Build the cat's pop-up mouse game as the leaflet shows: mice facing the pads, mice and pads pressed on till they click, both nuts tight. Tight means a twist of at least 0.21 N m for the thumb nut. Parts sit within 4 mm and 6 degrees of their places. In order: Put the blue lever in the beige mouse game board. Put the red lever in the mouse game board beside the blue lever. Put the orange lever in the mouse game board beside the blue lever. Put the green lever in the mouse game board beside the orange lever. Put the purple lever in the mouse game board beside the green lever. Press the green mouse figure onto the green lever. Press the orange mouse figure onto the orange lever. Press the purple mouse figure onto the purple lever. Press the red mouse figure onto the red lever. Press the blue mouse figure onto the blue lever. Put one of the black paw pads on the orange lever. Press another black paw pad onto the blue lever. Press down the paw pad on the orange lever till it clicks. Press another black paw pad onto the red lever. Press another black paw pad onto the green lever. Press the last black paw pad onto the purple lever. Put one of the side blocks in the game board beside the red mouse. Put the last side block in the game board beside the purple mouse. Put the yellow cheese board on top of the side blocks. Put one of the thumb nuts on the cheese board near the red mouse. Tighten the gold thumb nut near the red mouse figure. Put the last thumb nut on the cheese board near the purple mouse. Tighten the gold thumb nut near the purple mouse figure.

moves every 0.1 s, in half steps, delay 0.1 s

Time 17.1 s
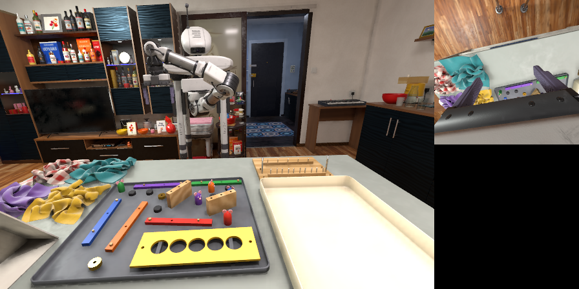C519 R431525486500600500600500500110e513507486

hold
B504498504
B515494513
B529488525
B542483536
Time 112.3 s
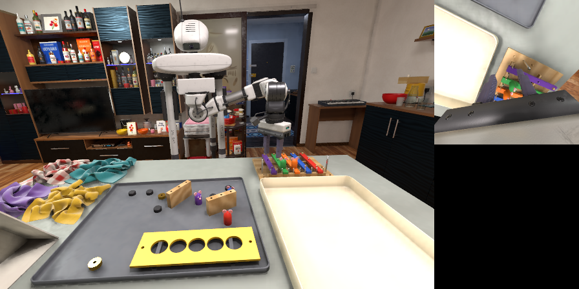C519 R548570420500600500441500581045e559514512

R396500454500528500500
R396500454500526502500
R394500454500526502500
R394500452498528500500
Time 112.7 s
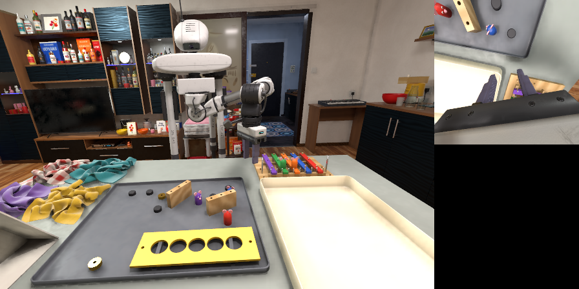C519 R525570410500600500459500591045e556513497

R394500454498528500500
R396500454500526500500
R396502454500526500500
R396502452500528500500
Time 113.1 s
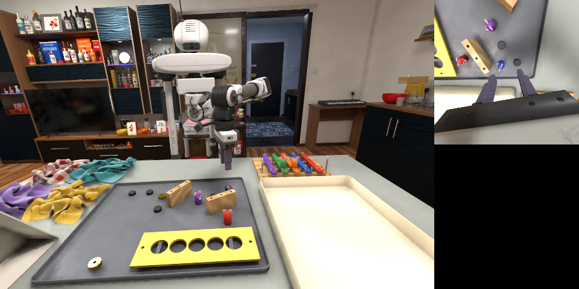C519 R502570400501600500478500598045e549513480

R400508454500528502500
R418526463500526502500
R443544475498526500500
R471550488498524500500
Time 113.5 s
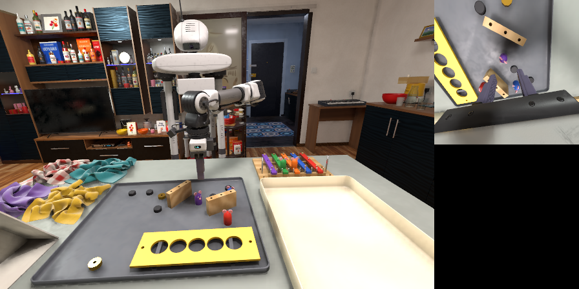C519 R483574391500600500498500600045e539515464

R490546497500520500500
R500534500500516500500
R500520500498510502500
R500510500500504502500
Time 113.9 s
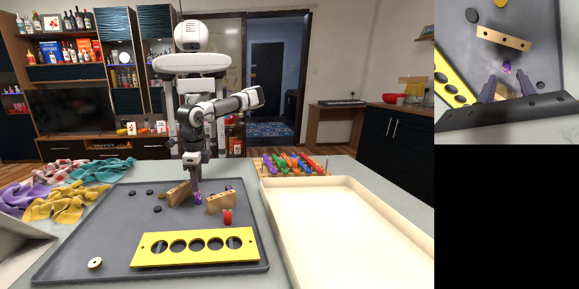C519 R481582390500600500513500599045e537520460

R502502500500502500500
hold
hold
R500500500
hold
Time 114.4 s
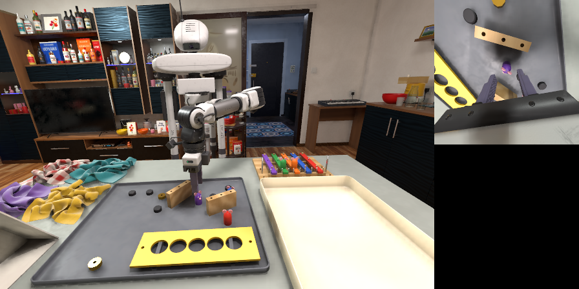C519 R481583390500600499514501599045e538521461

hold
R500512500500498500500
R500524500500496500500
R498530500
R498530500
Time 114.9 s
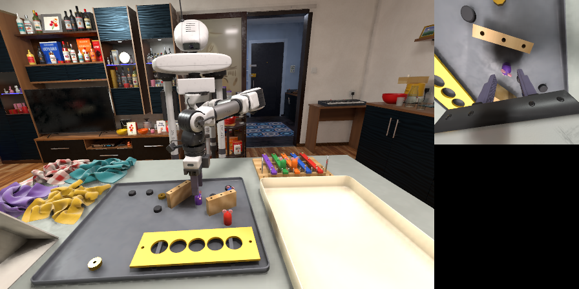C519 R481587390500600499512501599045e538522460

R498530502
R500530502
R500524500
R500518500
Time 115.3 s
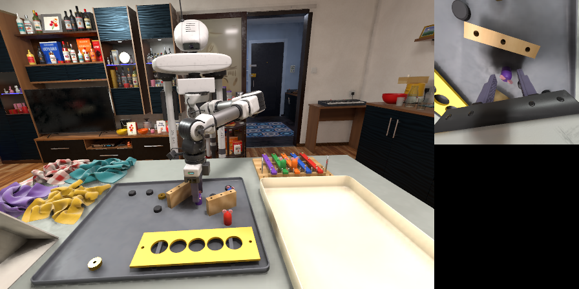C519 R481593390500600499512501599045e538525460

R500510500
R500504500
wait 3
R500500500500500500460
R500500500500500500460
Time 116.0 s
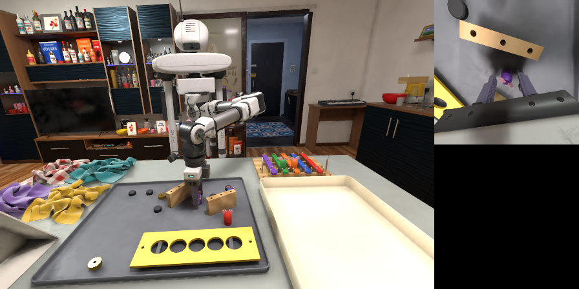C519 R480595390500600499512501599045e538527460

R500500500500500500460
R500500500500500500464
hold
hold
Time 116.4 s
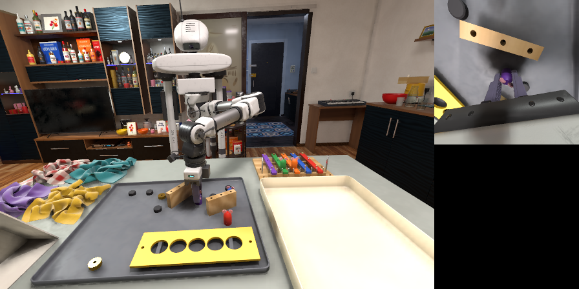C519 R480595390500600499512501599023e538527460

R500492500
R500480500
R500460500
R500438500
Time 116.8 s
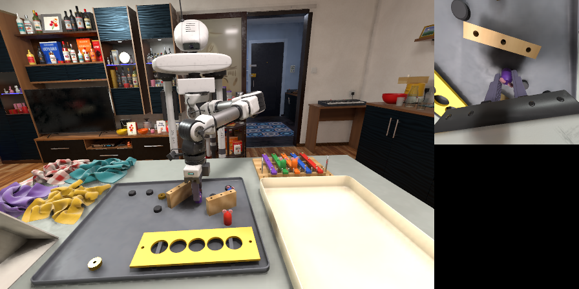C519 R480592390500600499512501599023e538526460

R502422500500492500500
R506414502500480500500
R523426511500464500500
R550450529500448500500
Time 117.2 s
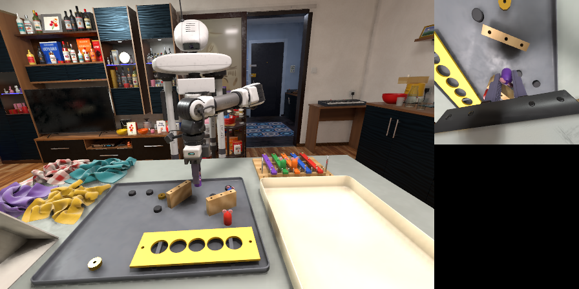C519 R481575391500600499502501600023e538518462

R570474540502436500500
R578490544502426502500e546500565
R578498546500422500500e546510567
R578500546500422500500
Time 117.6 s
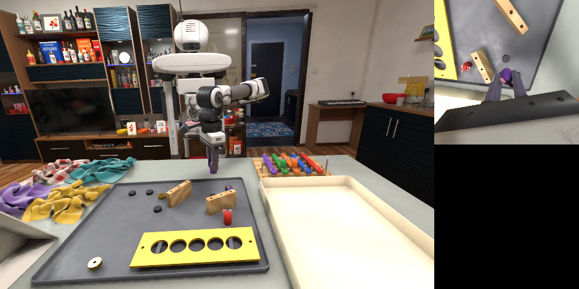C519 R496570399499600499454500589023e545513474

R578500546502420500500
R578500546502420500500e530496570
R580500546500420500500e532514570
R580500546500422500500e526508570
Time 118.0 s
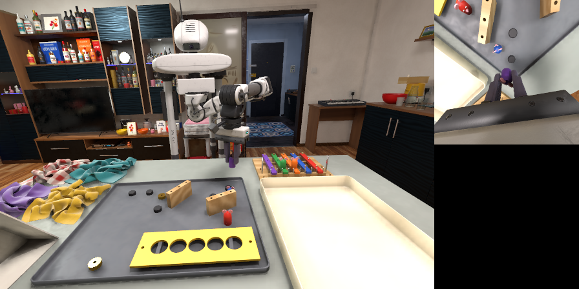C519 R513570410500600499412500547023e553512489

R580500546502422500500e516490569
R578500546502420500500e510484569
R578500546500420500500e510496567
R580500544500420498500e515516563
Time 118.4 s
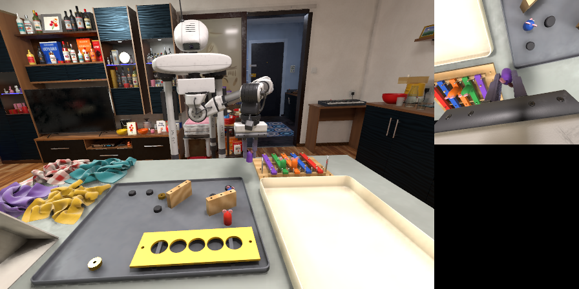C519 R530570420499600499401499489023e557512505

R580502544500426498500e513516561
R578504546500436500500
R572512544500448500500
R562530535500462500500
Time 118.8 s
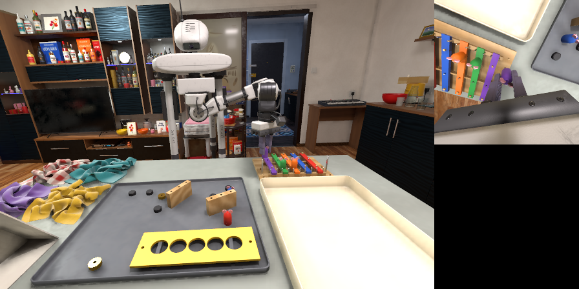C519 R547571430500600499419499441023e559514519

R543544524502478500500
R519546511
R504536502500498498500
R498524500
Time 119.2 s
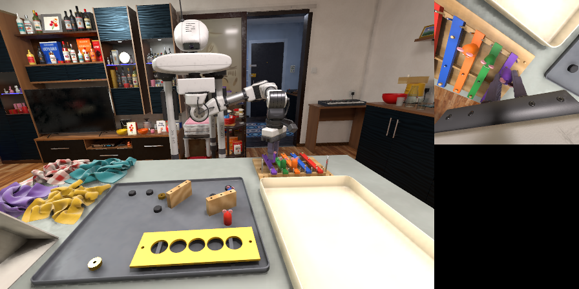C519 R555579434500600500429500430023e560517525

R498512500
hold
hold
R500500500
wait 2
R500506500
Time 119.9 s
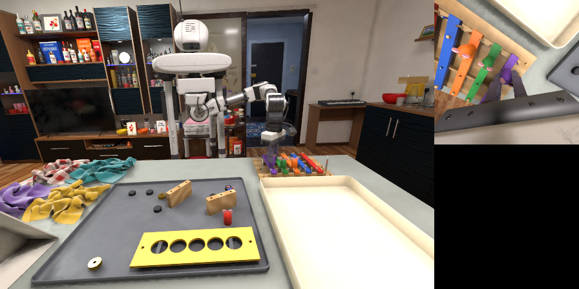C519 R555582434501600499429500430023e560518525

R500514500
R500516500
R500512500
R500512500
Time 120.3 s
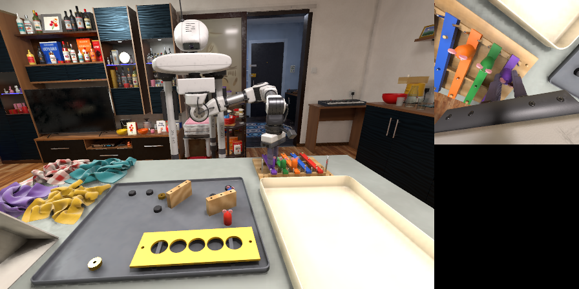C519 R555584434501600500429500430023e561519524

R500514500
R500514500
R500514500
hold
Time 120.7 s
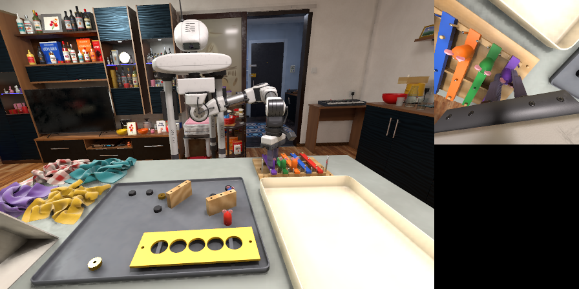C519 R555586434501600499429500430023e561520524

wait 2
R500508500
R500504500500500502515
R500502500
R500502500500500500500
hold
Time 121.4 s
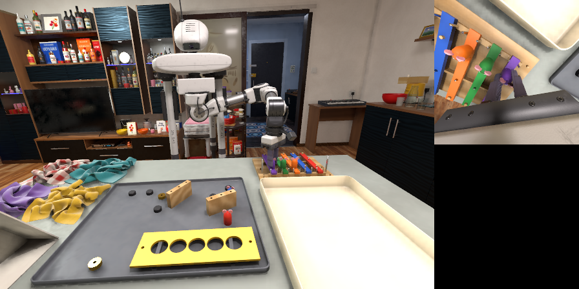C519 R555586434500600499429499430023e561521525

hold
hold
hold
hold
R500482500
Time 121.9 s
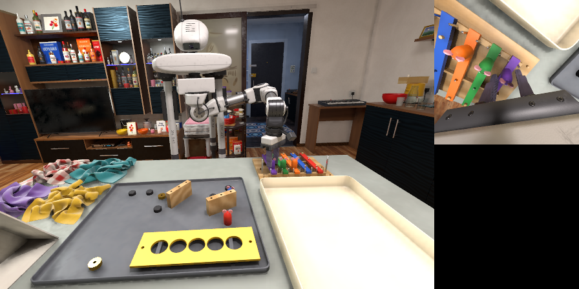C519 R555586434500600499429500430038e561521524

R500462498500500500507
R496440496
R489430487
R466442456
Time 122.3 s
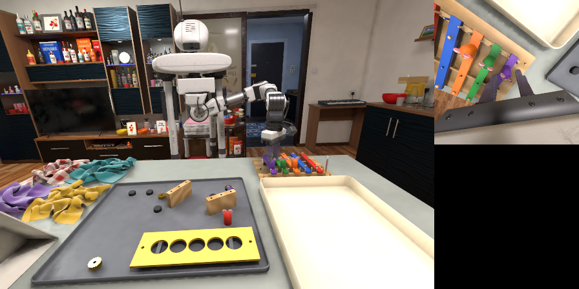C519 R555579434500600499429500430038e560517524

R444466427
R431488412
R429498410
R429500408
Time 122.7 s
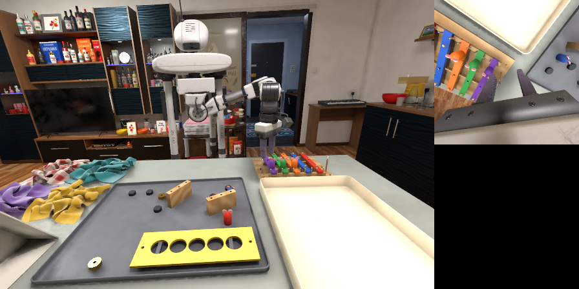C519 R544570420500600499429500430045e558512510

R429500408
R429502410
R429502410
R429502408500498500500
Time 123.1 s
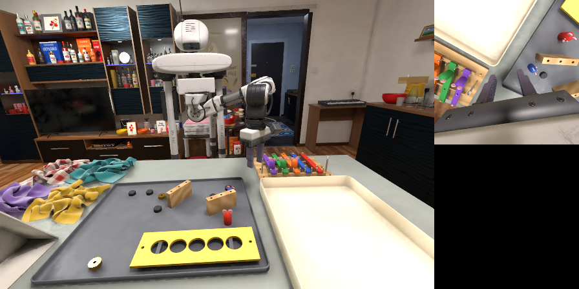C519 R529570400500600500429500430045e552512488

R429500408
R429502408
R431506412
R442524429
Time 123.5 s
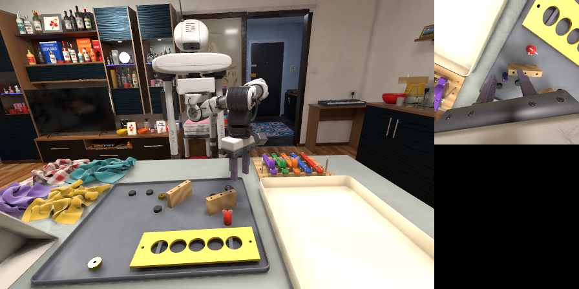C519 R513570380500600500429500429045e540514467

R459542448
R480548471
R494546492
R502534500
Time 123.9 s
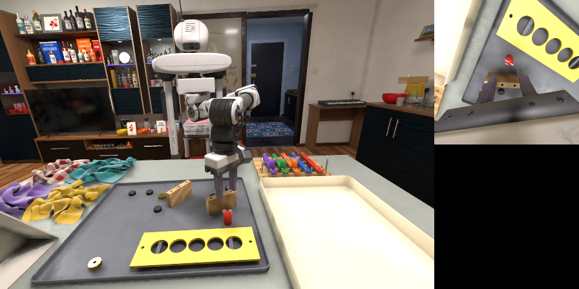C519 R504578368500600500429500429045e531520455

R502522500
hold
hold
hold
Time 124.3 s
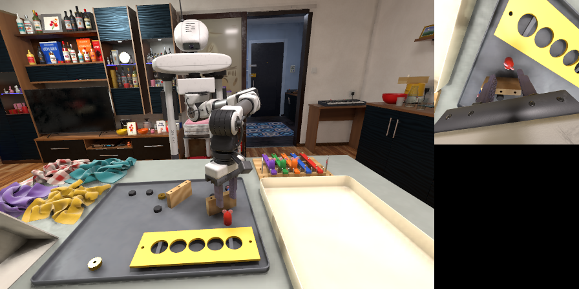C519 R504583368500600500429500429045e532522455

hold
hold
R501510488
R501518478498502500500
R501528482
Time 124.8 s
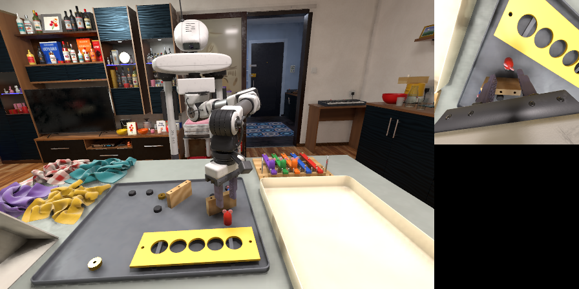C519 R504583367500600499429499429045e531523454

R500532492
R500534496
R500534498
R500530500
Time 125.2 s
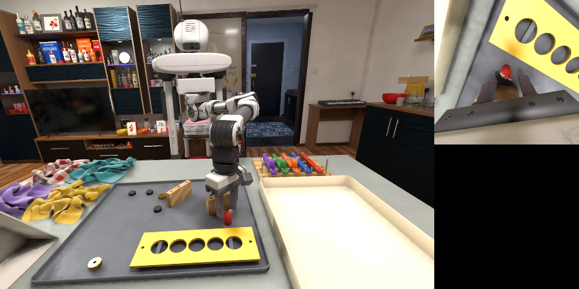C519 R504590365500600499429499430045e530526452

R500520502
R500510500
hold
hold
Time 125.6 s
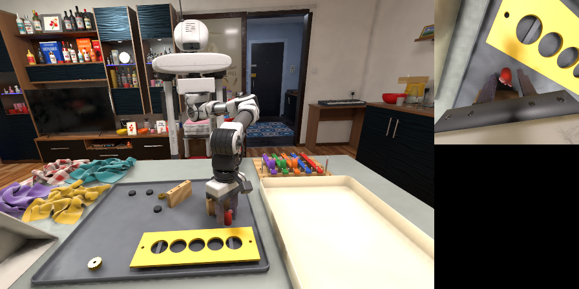C519 R504594365500600499429499430045e531528452

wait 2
R500500500500500500460
R500500500500500500460
R500500500500500500460
hold
R500500500500500500465
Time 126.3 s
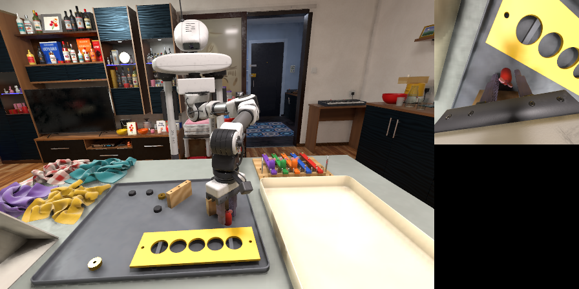C519 R504595365500600499429499430028e531528452

hold
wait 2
R500492500
R500480500
R502460500
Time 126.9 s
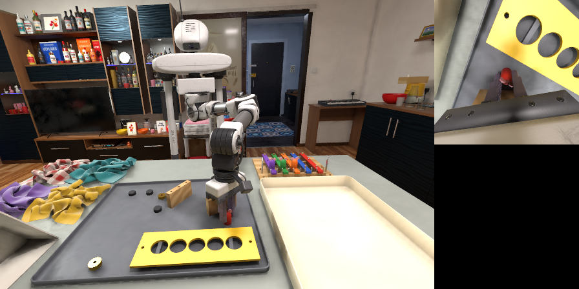C519 R504593365500600499429499430023e531528452

R502438500
R510420507
R527408518
R552422537
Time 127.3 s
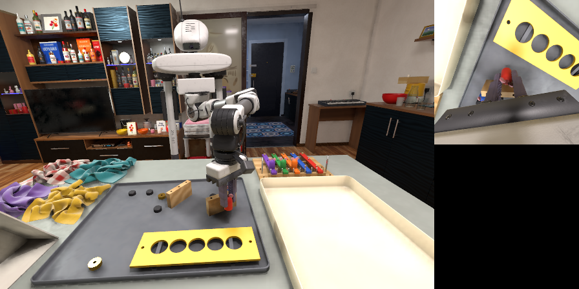C519 R506579366500600498429499430023e530522453

R577454554502500500500
R593482565
R598496570
R598500570
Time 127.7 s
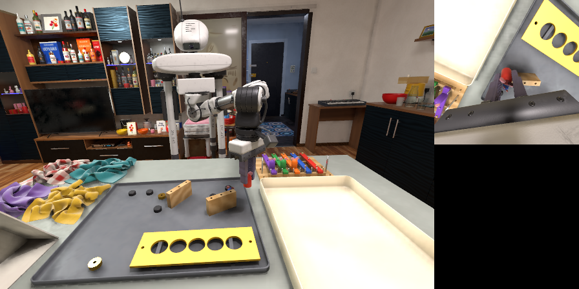C519 R523570378500600499429499430023e540516465

R598500570e550504575
R598500570
R600502570
R600500570
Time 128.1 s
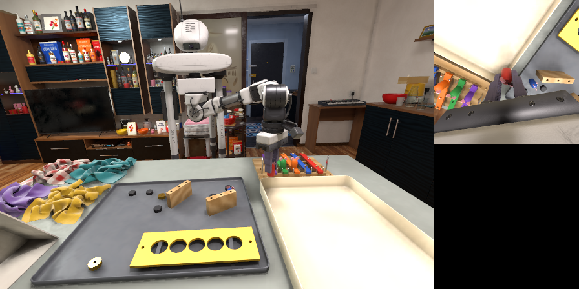C519 R544570393500600499429499430023e551516482

R598500572
R598500572
R598500570
R598500568
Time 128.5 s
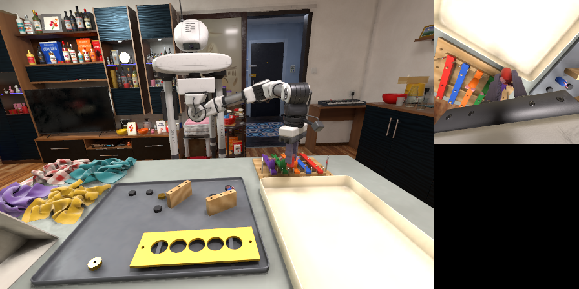C519 R565570408500600499429499430023e557516497

R598500570
R598502570
R598506570
R589518563
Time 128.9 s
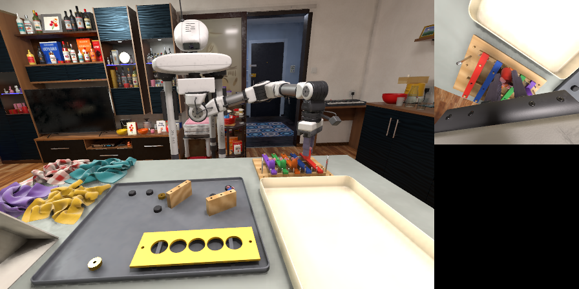C519 R587570423500600499429499430023e560517509

R571532550
R548540533
R523542515
R508536506
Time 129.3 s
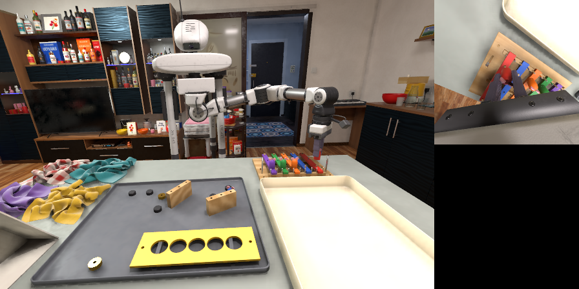C519 R600577433500600499429499430023e561522515

R502524502
R500512500
hold
hold
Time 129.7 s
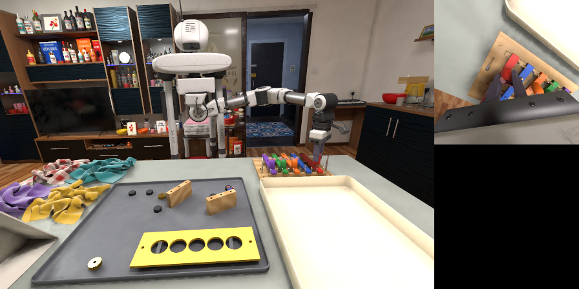C519 R601582433500600499429500430023e562524516

R500500500
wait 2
R498504498500504500500
R498510498500506500500
R498512500
R500512500
